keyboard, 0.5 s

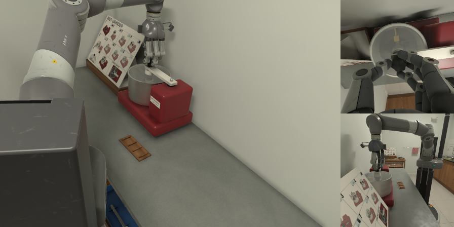R -42 423 1031, 0 100 0, 44 0 -90, 36, tips 0 -26 175, 30 9 173, 0 34 179, -30 10 173. Base. Camera 691, 7 57 82, 99 -12 0

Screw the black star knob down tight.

> d3 w1 e47 x15
